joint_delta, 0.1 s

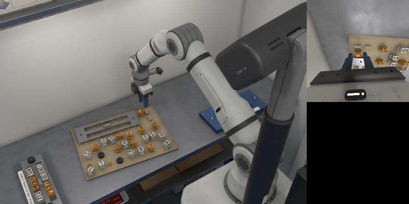R joints -5 53 83 -1 44 -85, 682 51 78, -1 -1 -100, -100 -1 1, 32. Torso joints 587. Base. Camera -361 558 1159, 64 -34 -68, -50 -86 -4

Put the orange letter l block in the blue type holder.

R497502500500498504500 B500500500
